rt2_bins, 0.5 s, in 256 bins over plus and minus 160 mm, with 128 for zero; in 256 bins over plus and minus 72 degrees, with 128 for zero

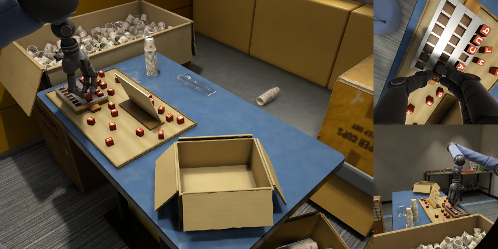R 536 -562 828, 6 -6 -100, 96 -25 8, 10, tips 0 -17 176, 15 10 176, -15 20 178. Base. Camera -432 -1117 1492, 77 13 -62, 16 -99 0

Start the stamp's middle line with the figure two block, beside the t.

0 129 129 118 128 128 128 255 128 128 128 128 128 128 128 128 128 128 128 128
